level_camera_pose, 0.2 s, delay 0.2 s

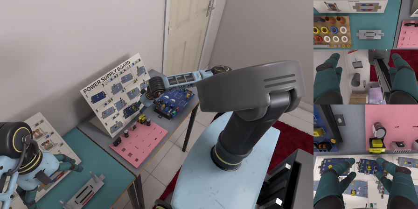R -64 716 650, -33 91 26, -61 1 -79, 46, tips 18 -31 131, 19 31 131, -19 31 131, -19 -31 131. L -269 495 164, 0 100 0, 61 0 79, 112, tips 19 66 131, 19 -66 131, -19 -66 131, -19 66 131. Base. Camera 814, 1 73 68, 100 -2 0
R484679413467591526439501421046t500500500i500500500m500500500r500500500 L433624291500600500561500579112t500500500i500500500m500500500r500500500 B500500500

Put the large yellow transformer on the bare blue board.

R479682406467591526439500420046
